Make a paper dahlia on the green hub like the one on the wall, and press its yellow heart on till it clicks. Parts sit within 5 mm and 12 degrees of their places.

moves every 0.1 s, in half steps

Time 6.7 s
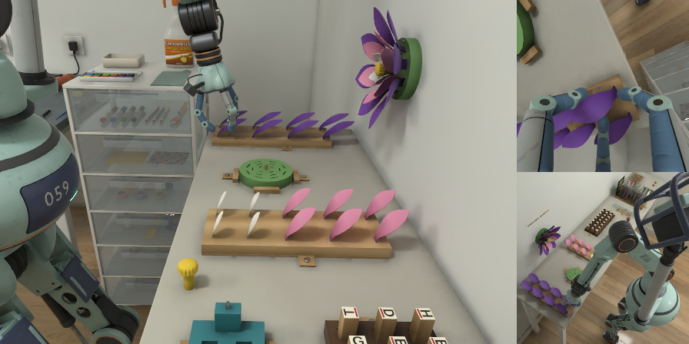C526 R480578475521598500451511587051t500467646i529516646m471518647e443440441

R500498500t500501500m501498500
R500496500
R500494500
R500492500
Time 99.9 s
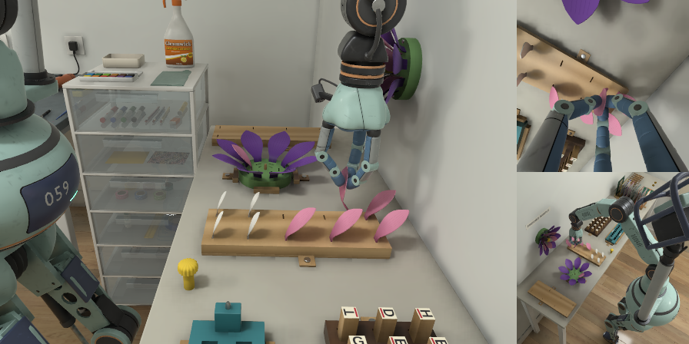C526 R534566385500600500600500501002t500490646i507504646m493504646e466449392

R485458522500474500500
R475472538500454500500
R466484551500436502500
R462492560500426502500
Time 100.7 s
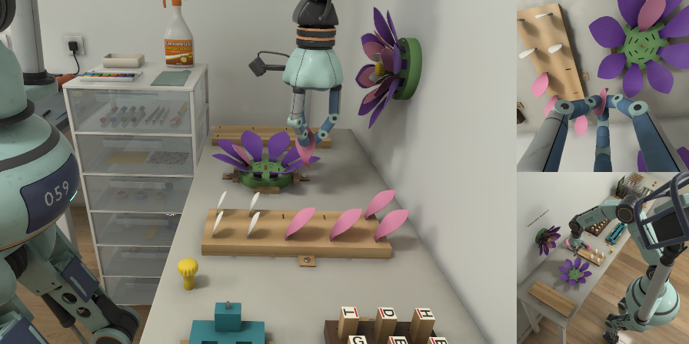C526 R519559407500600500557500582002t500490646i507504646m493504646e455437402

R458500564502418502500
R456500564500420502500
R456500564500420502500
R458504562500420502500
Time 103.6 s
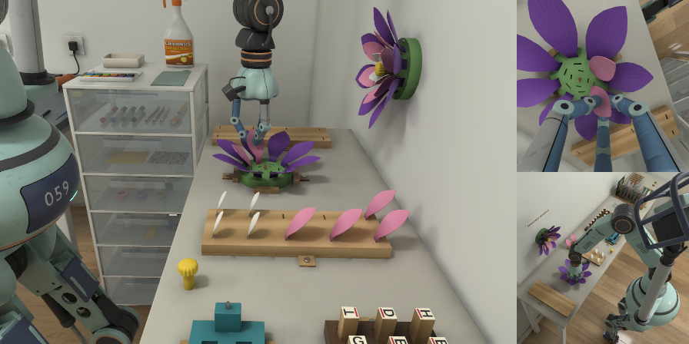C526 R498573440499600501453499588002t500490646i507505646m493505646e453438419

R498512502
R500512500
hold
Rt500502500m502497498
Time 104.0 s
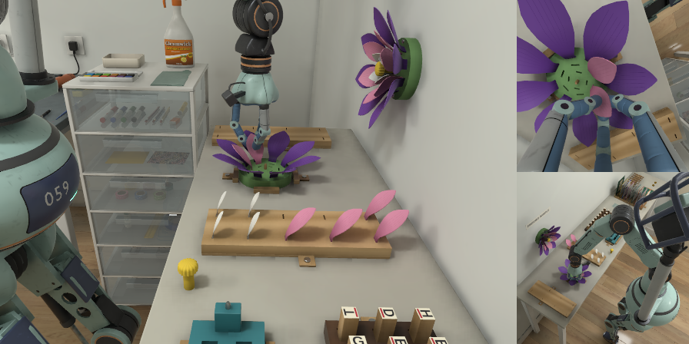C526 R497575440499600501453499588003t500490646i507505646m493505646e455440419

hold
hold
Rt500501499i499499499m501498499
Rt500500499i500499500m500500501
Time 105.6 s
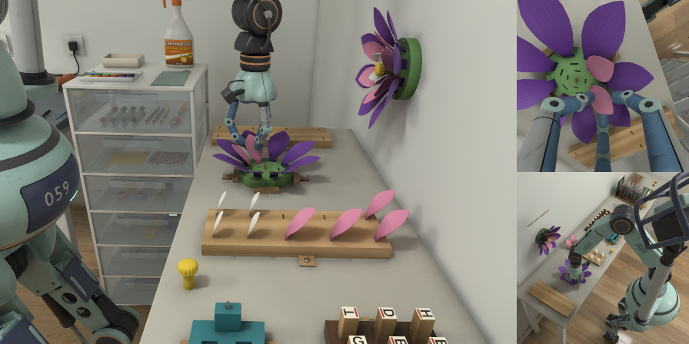C526 R497574441499600501453499588028t500478646i519511647m481511646e454439419

R490466517
R493458511
R504460497500510500500t500498500i502501500m498501500
R515470480500524500500
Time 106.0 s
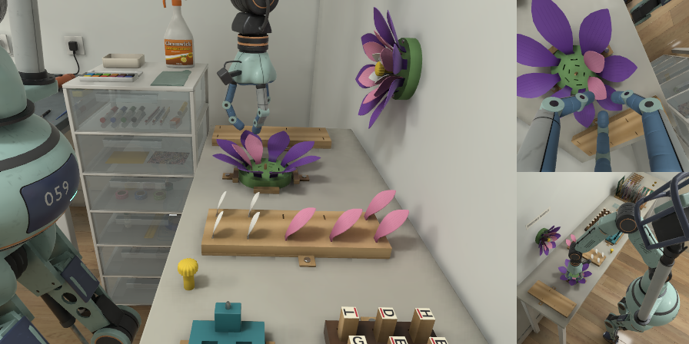C526 R496565442499600501458499591030t500477646i520512647m480512646e449434418

R529480462500542500500
R541488446500560502500i501500500
R550492435500570500500
R553498428500578500500
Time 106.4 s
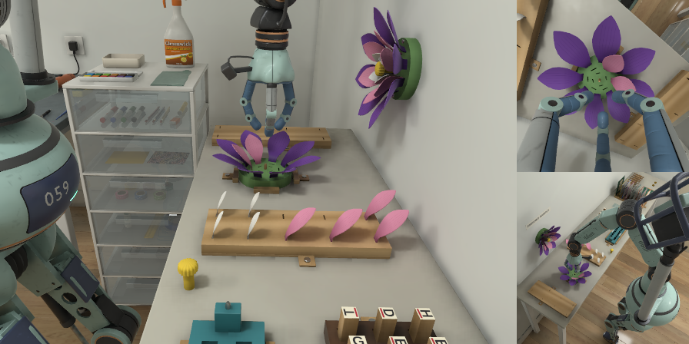C526 R506563430499600501504499600032t500476646i521512647m479512646e451435413

R555500426500582500500
R556500424498584500500
R556500424498584498500
R557500426500584498500
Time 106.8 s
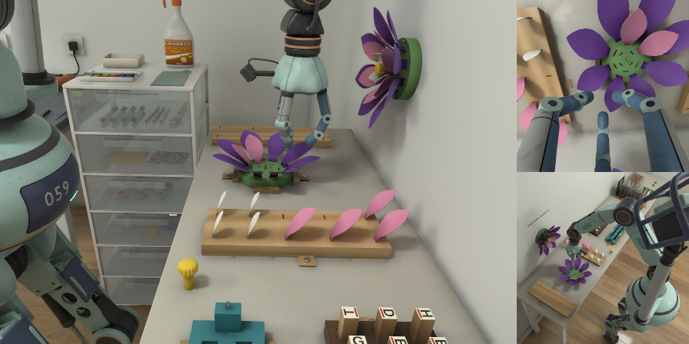C526 R518563413500600501563499578032t500476646i521512647m479512646e456438405

R559500426500584500500
R559500426498582500500
R564500423498580500500
R570500422500576500500
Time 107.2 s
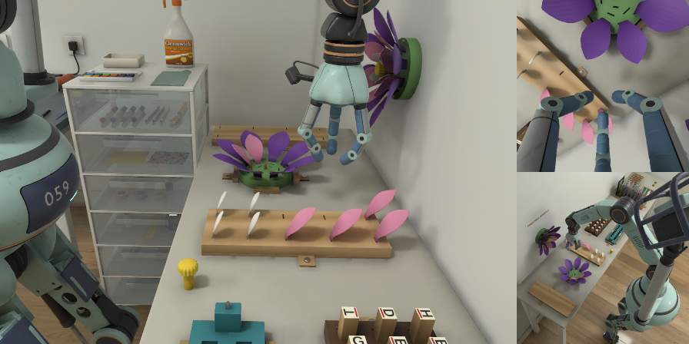C526 R532563397499600501596500527032t500476646i521512647m479512646e463445398

R575500429500564500500
R579500443500542498500
R570504462498520498500
R553510477
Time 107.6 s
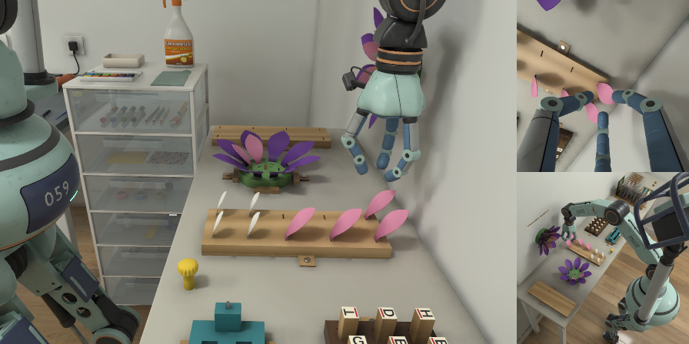C526 R548564386499600500600501499032t500476646i521512647m479512646e471457392

R536518485
R515526494
R502522500
R500510502
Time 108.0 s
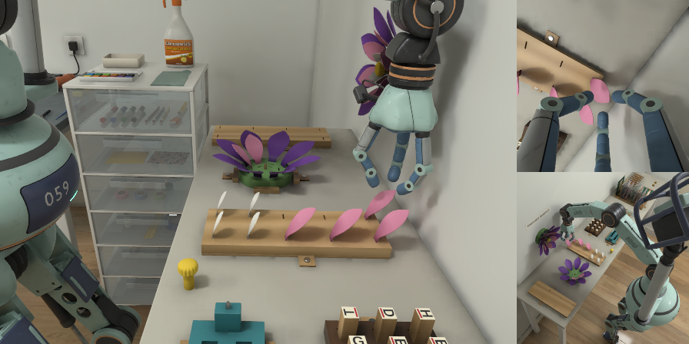C526 R551568385500600500600500499032t500476646i521512647m479512646e475464391

R500502500
hold
hold
hold
R500510500
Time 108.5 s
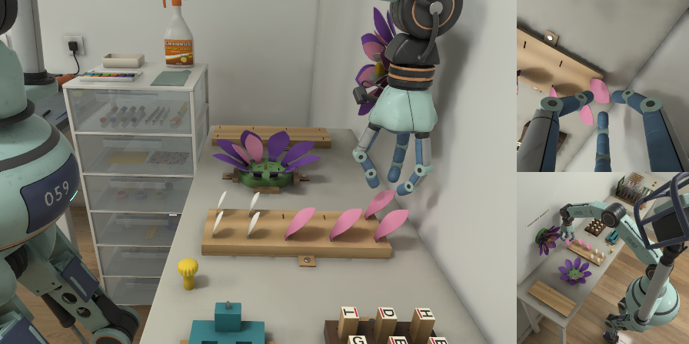C526 R551569384500600500600500500032t500476646i521512647m479512646e475465391

R500522500
R500528500
R500524500t500504500i496498500m504497500
R500520500
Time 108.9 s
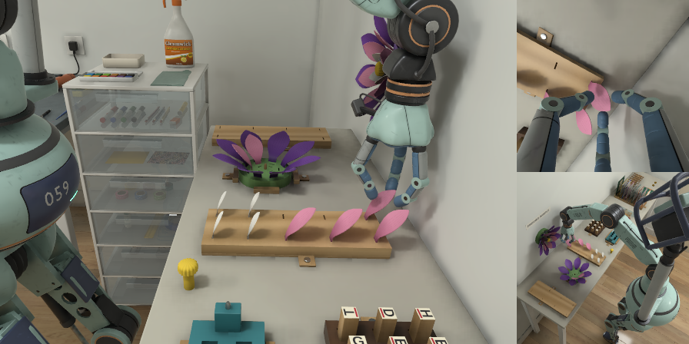C526 R551574384500600500600500500029t500478646i519511647m481511647e476467391

R500514500t500504500i496498500m504497500
R500510500t500504500i496497500m504498500
Rt500504500i496497500m504498500
R500502500t500504500i496497500m504498500
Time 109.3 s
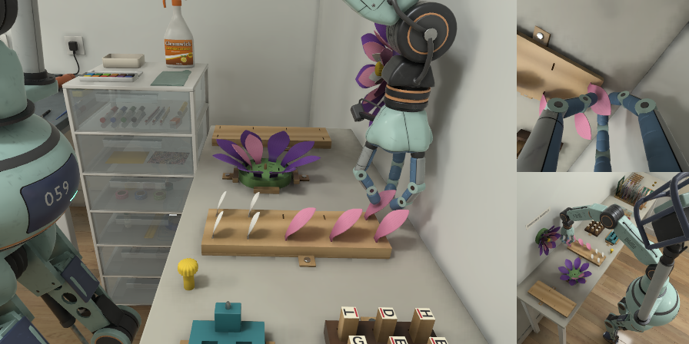C526 R551576384500600500600500500017t500483646i514508647m486508647e477468391

Rt500504500i495498500m504497500
Rt500504500i495498500m504497500
Rt500504500i495497500m505497500
Rt500504500i495497500m505498500
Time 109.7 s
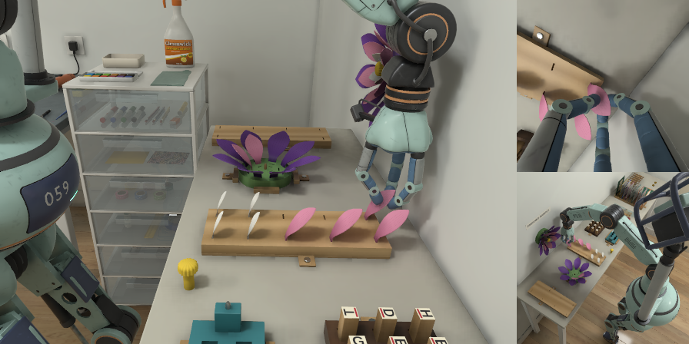C526 R551576384500600500600500500008t500487647i510506647m490506647e477468391

Rt500499500i495497500m505498500
Rt500501499i498498498m502499498
Rt500503498i497498497m503497497
R500498500t500505498m502498498
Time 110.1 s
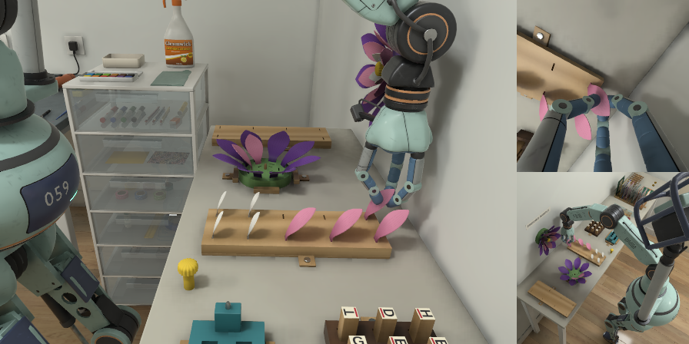C526 R551576384500600500600500500004t500488646i507504646m492505646e477468391

R500496500t500504499i498498499
R500494500
R502488500
R502472500
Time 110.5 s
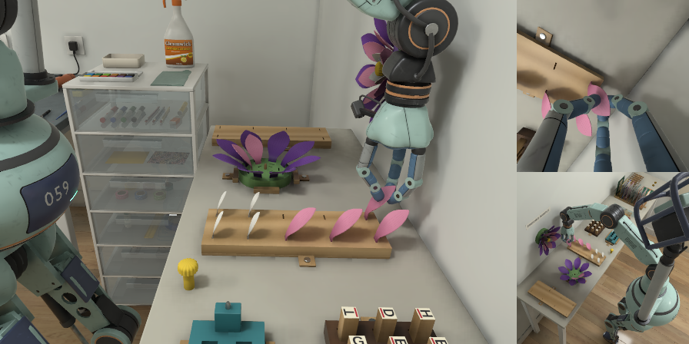C526 R551573384500600500600500500004t500488647i507505646m492505646e476467391

R500456500m501497499
R498440500
R494432501i497499499m503499499
R483440506
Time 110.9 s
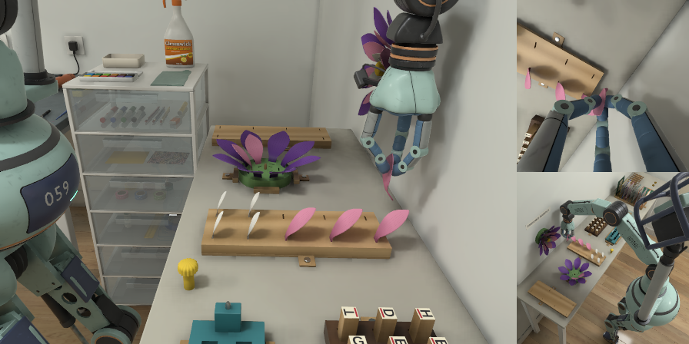C526 R550560385500600500600500500002t500489646i507504646m493504646e473460392

R465462513
R449480523502496500500
R436492535502488500500
R428498554500472502500
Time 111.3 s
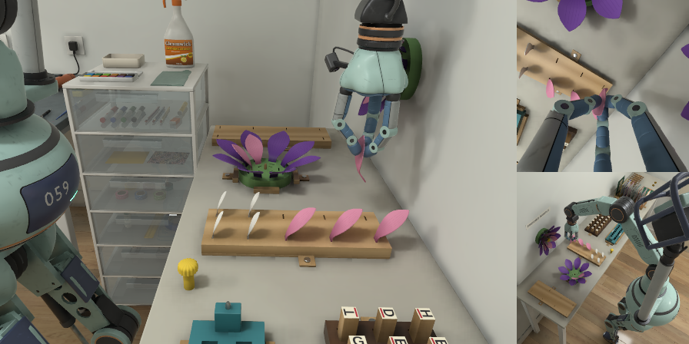C526 R538556391501600501600499507001t500490646i506504646m493504646e465449394

R427500570500458502500
R430500580500450500500
R432500584500444500500
R435500587500440502500
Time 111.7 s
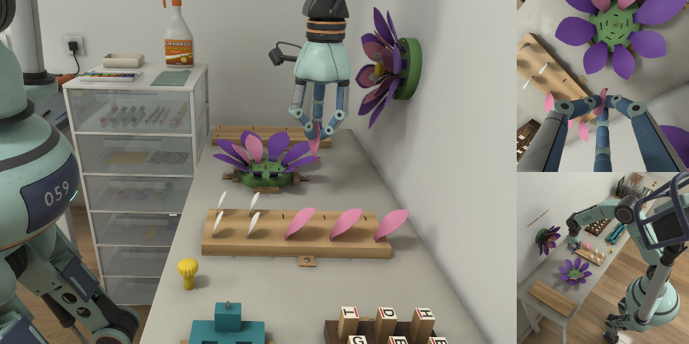C526 R523556409501600500589499545001t500490646i507504646m493504646e456439401

R437500589500440502500
R441502587500440502500
R444506578502444502500
R450512567502452502500
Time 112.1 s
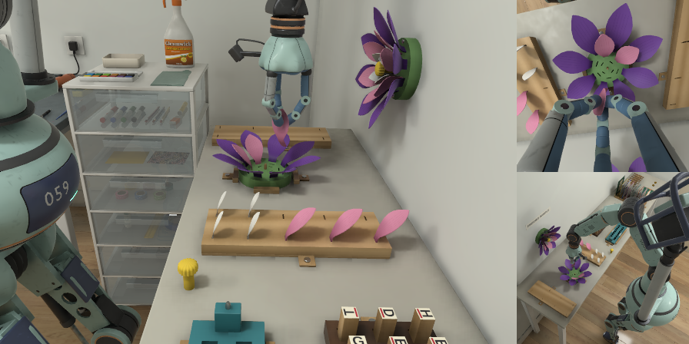C526 R509557427500600501561500579001t500490646i507504646m493504646e450434409

R464518549500466502500
R482532529500480502500
R494542513i497498498
R499542504
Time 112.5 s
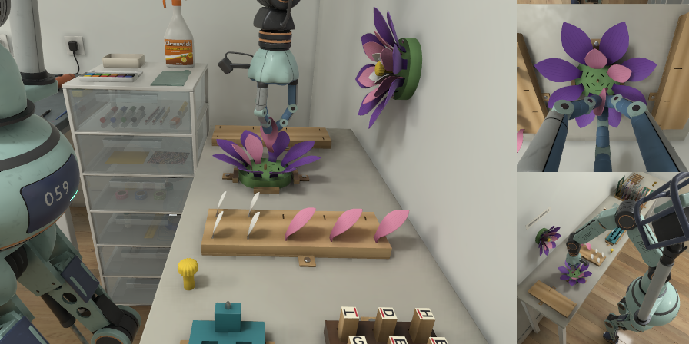C526 R506564432499600501551500586001t500490646i506504646m493504646e452435413

R500534500
R500518498
hold
R500500500
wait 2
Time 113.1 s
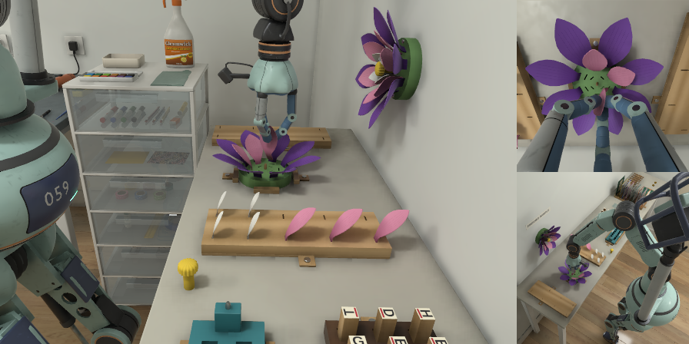C526 R506568432499600501551500586001t500490646i506503646m493504646e454438414

R501510504499500496500
R501518506497502494500
R501516504
R500510502
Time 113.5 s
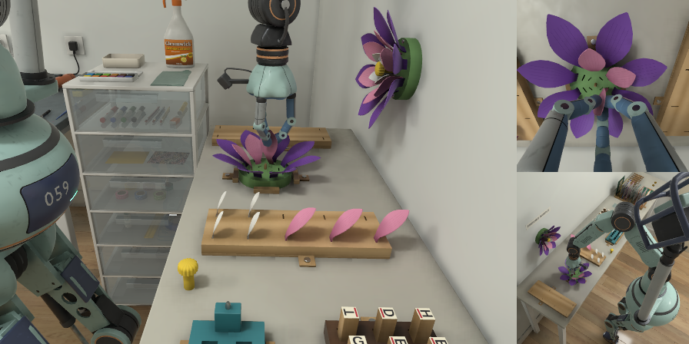C526 R506571433501600499552500586001t500490646i506503646m493504646e455439415

R503504508
R508500515
R511500519
R511500519
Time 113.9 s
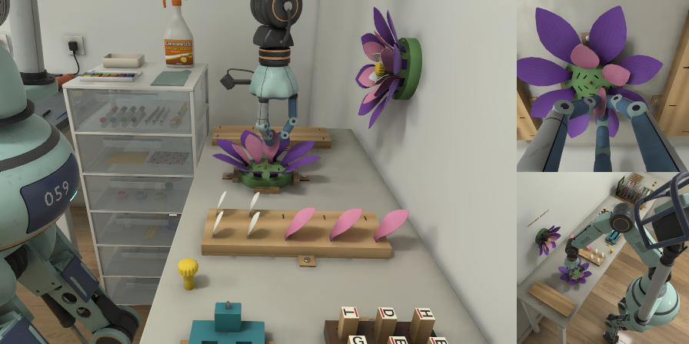C526 R507571436501600499552500586001t500490646i506503646m493504646e456440416

R510502517
R510504517
R510506517
R510508517
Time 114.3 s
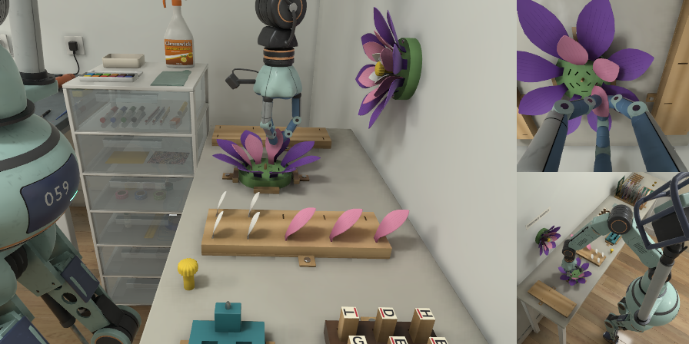C526 R509572439501600499552500586002t500489646i506504646m493504646e457442418

R506512511
R501514504
R500512500
R502510500
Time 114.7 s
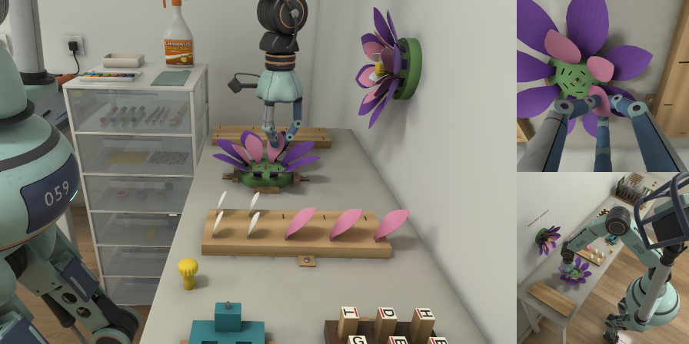C526 R510574441501600499552500586002t500489646i507504646m493505646e459444420

hold
R500502500
hold
hold
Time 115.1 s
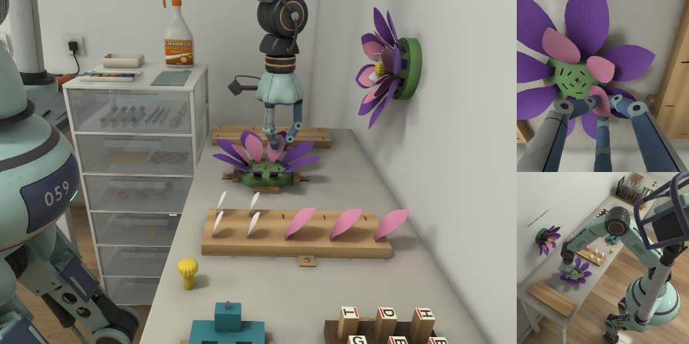C526 R510575441501600499552500586002t500489646i507504646m493505646e459445420

Ri498498499
Rt500501500i499499500m501499500
R500502500t500499500i501501500m499501500
Rt500497500i503502500m497502500
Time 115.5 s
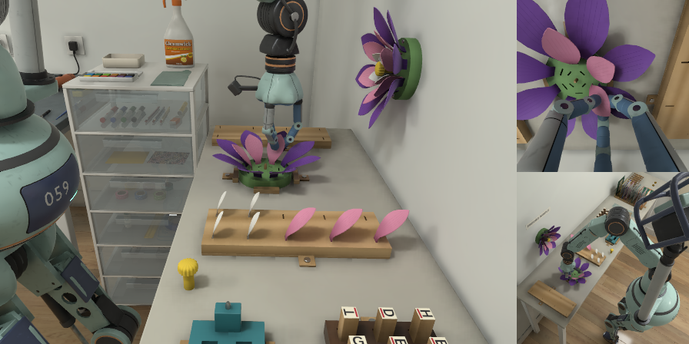C526 R510575441501600499552500586004t500488646i507505647m492505647e459445420

Rt500494500i505502500m495502500
Rt500487500i512506499m488506500
Rt500491500i510505500m490505500
Rt500496500
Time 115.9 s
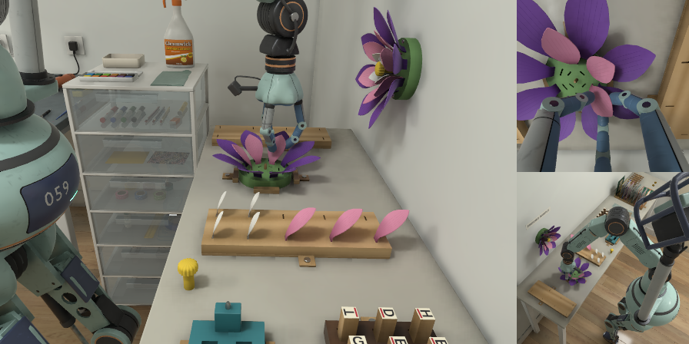C526 R510576441501600500552500586026t500477646i517510646m482510646e459445420

hold
Rm499500500
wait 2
R500498500
R500498502
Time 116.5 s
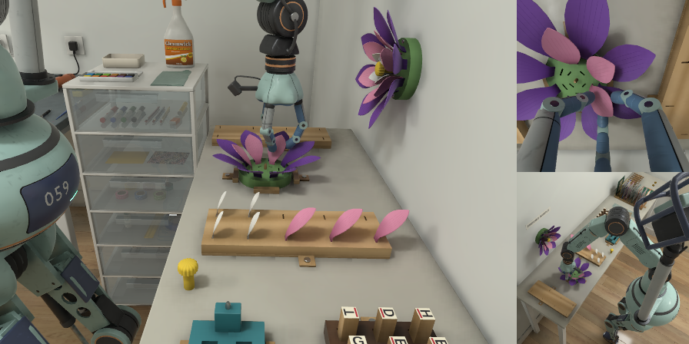C526 R510575441501600500552500586028t500478646i519511647m481511646e459445420

R503496504
R508484511
R511470519
R508462515
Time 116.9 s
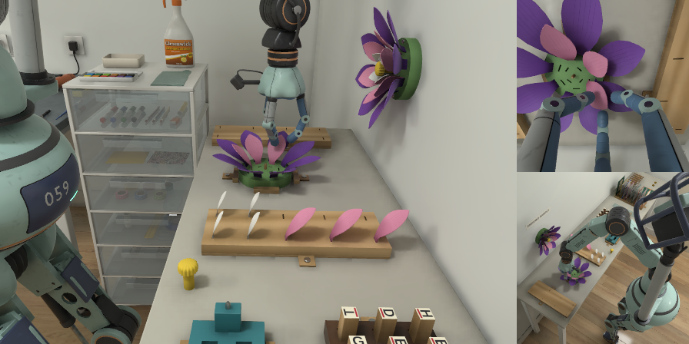C526 R512572443501600499552500586028t500478646i519511647m481511646e458444420

R504458501502502500500t500498500i502501500m499501500
R503464477502510500500
R504474453500520500500
R506484423500530500500
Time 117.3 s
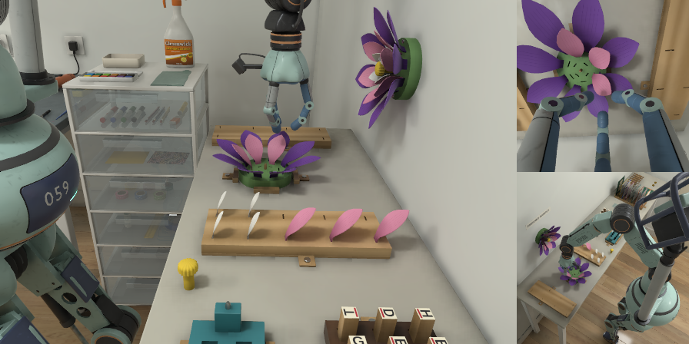C526 R513564439502600500558499581031t500476646i521512647m480512647e455439417

R507492400500538502500
R508496390500544502500
R507500384500546500500
R506500382500546500500
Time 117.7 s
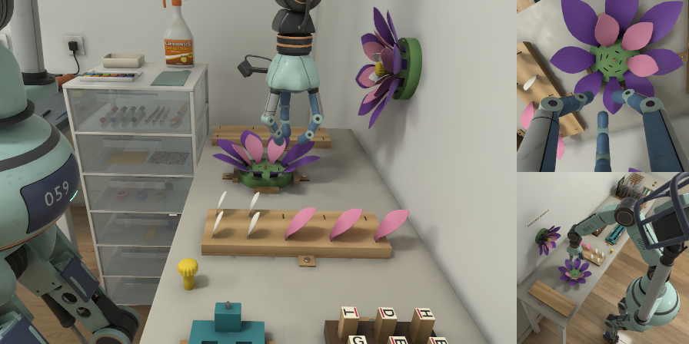C526 R514563416501600501581499559032t500476646i521512647m480512647e454437405

R508500382498546500500
R508500382498548502500
R509500384500548502500
R507502388500544500500
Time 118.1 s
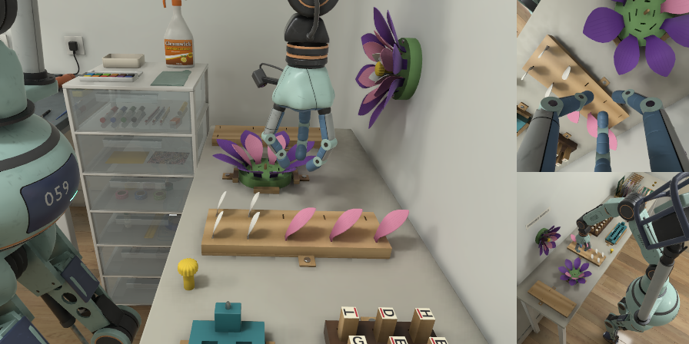C526 R516563389500600501597500526032t500476646i521512647m480512647e455438394

R506504396500540500500
R505506415500534500500
R504512439498524500500
R502520469498512500500
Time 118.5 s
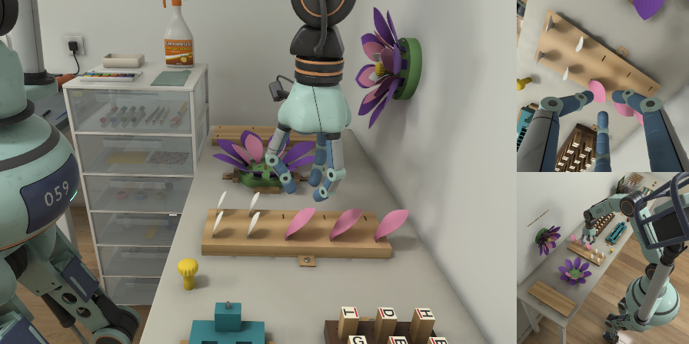C526 R517565371500600501600500501032t500476646i521512647m480512647e457441385

R501526490
R502518500
hold
hold
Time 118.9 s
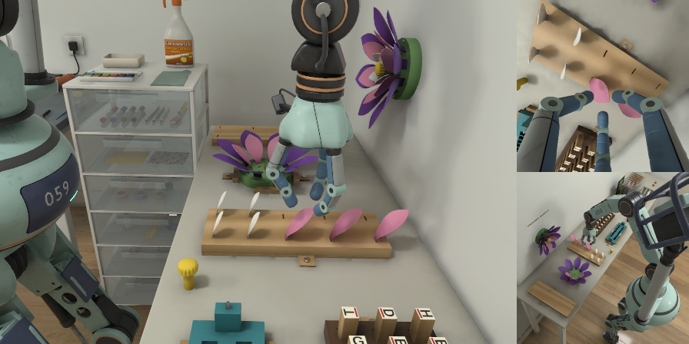C526 R517568369500600501600500499032t500476646i521512647m480512647e459443384

hold
hold
R498510502
R498520502498500500500
R498524502
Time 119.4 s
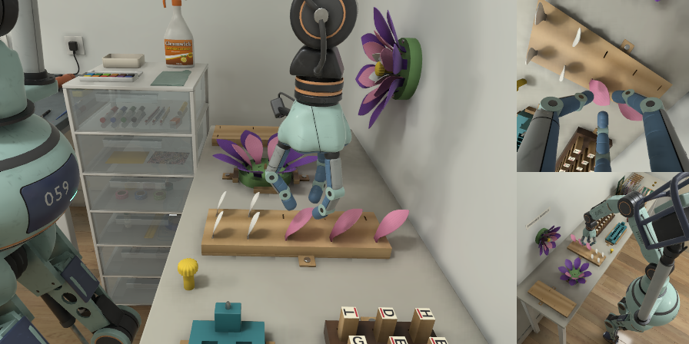C526 R517570370500600500600500499032t500476646i521512647m480512647e460444384

R500524500t500504500i496497500m504497500
R500520500
R500514500t500504500i495497500m504497500
R500508500t500504500i495498500m505498500
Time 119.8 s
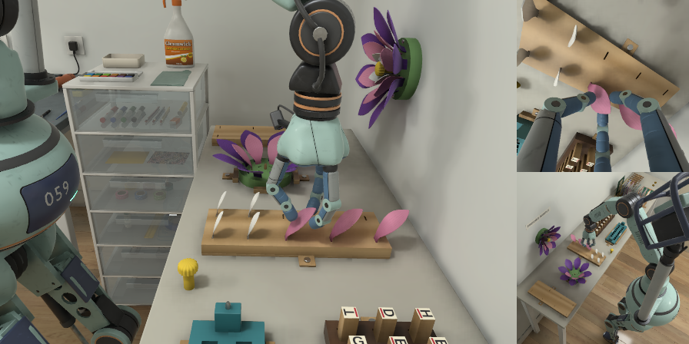C526 R517575370500600500600500500023t500480646i517510647m483509647e462446384

R500504500t500504500i495498500m505498500
R500502500t500504500i495497500m505498500
R500502500t500504500i495497500m505497500
Rt500504500i495497500m505497500
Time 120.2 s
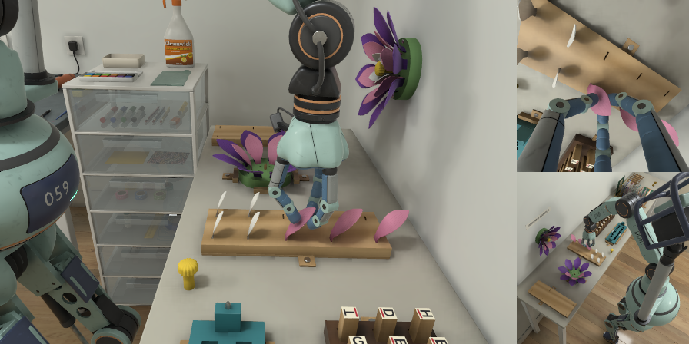C526 R517576370500600500600500500012t500485646i512507647m489507647e462446384

Rt500504501i495497500m505497500
Rt500504500i495497499m505497499
Rt500499500m501499500
Rt500503498i496497497m504497497
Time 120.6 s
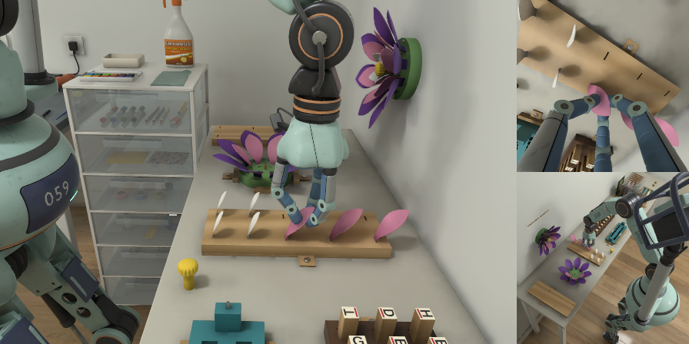C526 R517575370500600500600500500005t500487647i508505647m492505647e462446384

hold
R500498500t500505498i497498498
R500496500i496498498m504498498
R500492500
